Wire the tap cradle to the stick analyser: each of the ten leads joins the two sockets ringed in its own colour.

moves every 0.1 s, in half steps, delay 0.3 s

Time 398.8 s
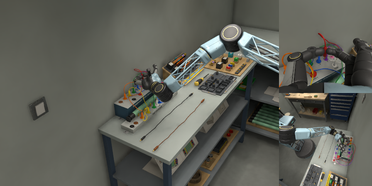C532 R487727658461508592592493539003t500485658i530595676m500511661r470596676e611656623

R495526491502502502500
R500512496
hold
hold
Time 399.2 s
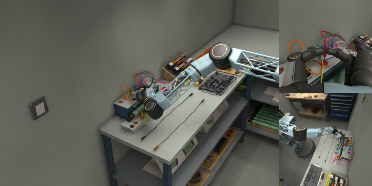C532 R483739652472501596596500528003t500485658i530595676m500511661r470596676e597676613

R500500500
hold
hold
hold
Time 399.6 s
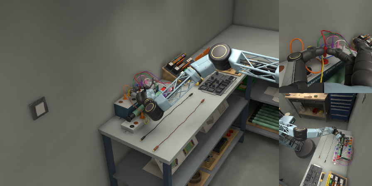C532 R483740652472501596596500528003t500485658i530595676m500511661r470596676e596677613

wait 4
R502506502
R502514504
R502516504
R500512500
